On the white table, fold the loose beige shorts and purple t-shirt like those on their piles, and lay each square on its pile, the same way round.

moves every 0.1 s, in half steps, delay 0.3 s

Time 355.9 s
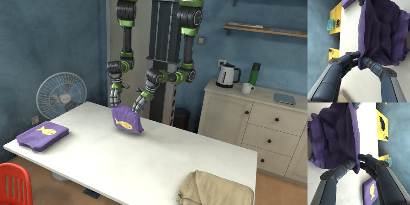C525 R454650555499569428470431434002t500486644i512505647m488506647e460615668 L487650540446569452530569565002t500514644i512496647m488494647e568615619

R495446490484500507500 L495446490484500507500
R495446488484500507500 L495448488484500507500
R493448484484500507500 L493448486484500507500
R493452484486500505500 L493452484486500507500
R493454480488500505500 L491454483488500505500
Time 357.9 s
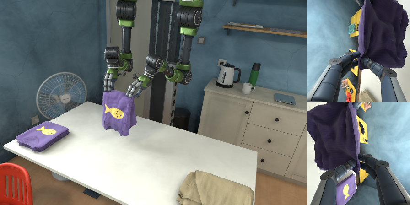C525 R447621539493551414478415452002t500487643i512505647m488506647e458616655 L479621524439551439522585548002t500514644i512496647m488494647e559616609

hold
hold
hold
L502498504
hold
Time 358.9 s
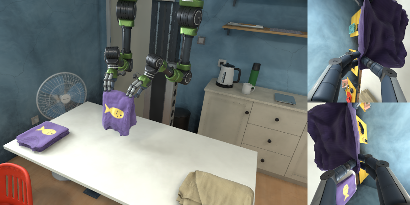C525 R447621539493550414478415452002t500487643i512505647m488506647e458616655 L479621525440551438522585548002t500514644i512496647m488494647e559616610

hold
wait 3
B500498500
B500491500
B500480500
B499467501
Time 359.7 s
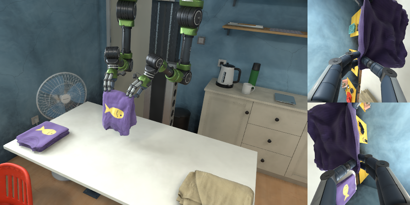C525 R447621539493550414478415452002t500487643i512505647m488506647e458616655 L479621525440551438522585548002t500514644i512496647m488494647e559616610

B499457501
B499448500
B499441500
B499436501
B499434501
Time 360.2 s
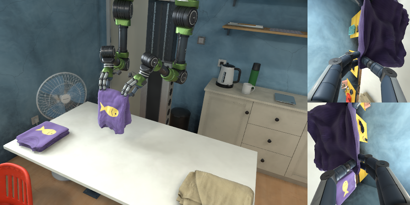C525 R434621545493550414478415452002t500487643i512505647m488506647e442616663 L467621531440551438522585548002t500514644i512496647m488494647e543616617

B499434501
B499436501
B499440501
B499446500
B500454500
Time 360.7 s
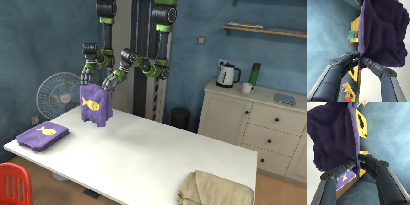C525 R404621560494550414478415452002t500487643i512505647m488506647e412616677 L437621545440551438522585548002t500514644i512496647m488494647e513616632

B500464500
B500474501
B499486501
hold
hold
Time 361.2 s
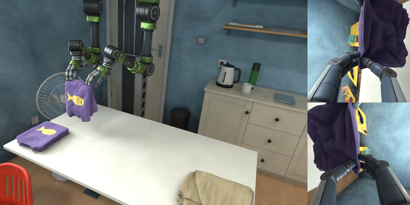C525 R383621570494550414478415452002t500487643i512505647m488506647e394616686 L415621556440551438522585548002t500514644i512496647m488494647e495616641

hold
hold
hold
hold
hold
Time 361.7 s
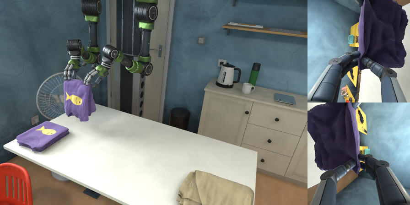C525 R381621571494550414479415452002t500487643i512505647m488506647e391616687 L414621557440550438522585548002t500514644i512496647m488494647e493616642

hold
hold
hold
hold
hold
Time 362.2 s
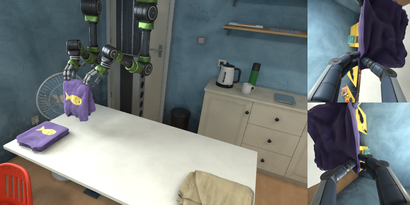C525 R380621571494550414478415452002t500487643i512505647m488506647e391616688 L413621557440551438522585548002t500514644i512496647m488494647e492616643

hold
hold
hold
hold
hold
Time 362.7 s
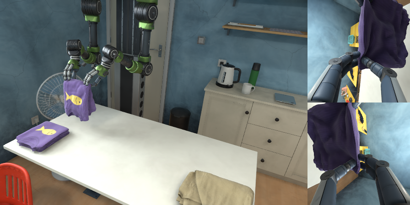C525 R381621571494550414478415452002t500487643i512505647m488506647e391616687 L413621557440551438522585548002t500514644i512496647m488494647e492616643

R496498498 L496498498
R492498495 L492498495
R483498489 L483496489
R477496486 L477496486
R471496480 L470496478
R464494474 L464496474
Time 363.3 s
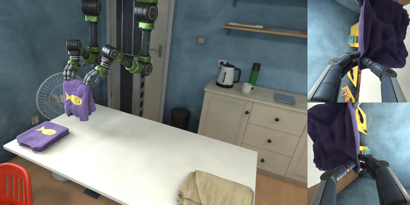C525 R380621571494550414478415452002t500487643i512505647m488506647e391616686 L412621556440551438522585548002t500514644i512496647m488494647e491616641

R458496467 L458494467
R453494463 L451494463
R449496460 L449494460
R447494458500502500500 L449496458
R449496458 L449496456
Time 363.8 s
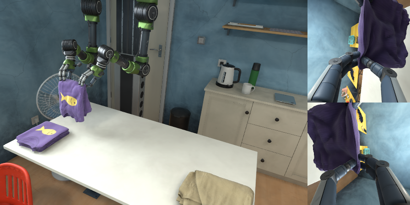C525 R373620565494550414478415452002t500487643i512505647m488506647e389616679 L406621551440551438522585548002t500514644i512496647m488494647e485616634

R449496456 L451496455
R451496455 L451496455
R451496455 L453496455
R453498455 L453498455
R455498453 L455498453
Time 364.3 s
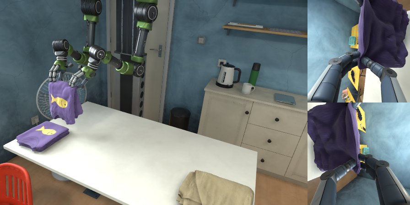C525 R362620556494551414478415452002t500487643i512505647m488506647e385614669 L395620542440551438522585548002t500514644i512496647m488494647e476614625

R457498453 L454498451
R456496451500502502500 L456496451
R456498451 L456496451
R456498451 L458498451
R456498449 L458500449
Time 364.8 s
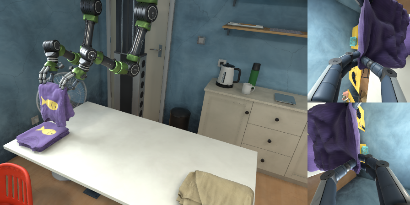C525 R353620547494551414478415452002t500487643i512505647m488506647e380611659 L385620532440551438522585548002t500514644i512496647m488494647e468610616

R456498449 L458500449
R458500447 L458500447
R458502447 L458500447
R460502447 L460502445
R462502447 L462502445
